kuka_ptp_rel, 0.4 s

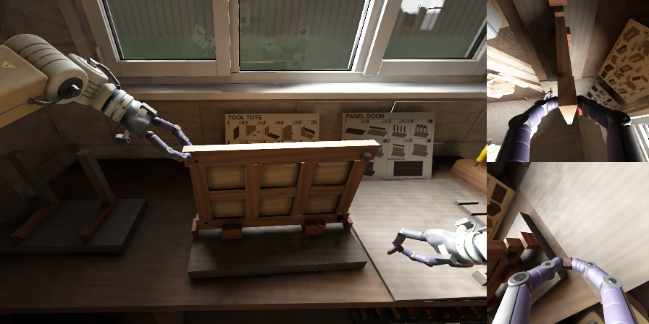R joints 3 109 -50 119 -4 -8 -108, 340 -507 100, 57 9 -82, -68 -51 -53, 10, tips 0 -15 146, 0 12 145. L joints 113 3 -123 36 -31 71 -21, 546 28 350, -4 -71 -71, 99 -13 7, 19, tips 0 18 145, 0 -18 146. Torso joints 539. Base. Head -12 34. Camera 105 -20 606, 81 -16 -57, -20 -98 0

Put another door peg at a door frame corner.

R: PTP_REL {A1 2.91, A2 -20.66, A3 18.39, A4 5.23, A5 -24.51, A6 -12.84, A7 26.98}
R: GRIP(0.0)
L: PTP_REL {A1 0.04, A2 0.03, A3 0.04, A4 0.09, A5 -0.05, A6 -0.07, A7 -0.01}
L: GRIP(4.2)
